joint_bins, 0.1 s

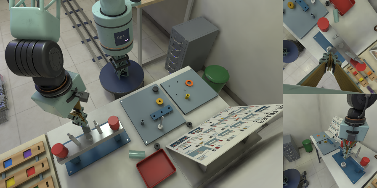R joints 33 44 84 0 52 -73, 773 -479 161, 1 0 -100, 64 -77 1, 0. Torso joints 154. Base. Camera 1126 -412 764, -48 28 -83, 51 86 0

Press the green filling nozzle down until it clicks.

128 128 128 128 127 128 0 128 128 128 128
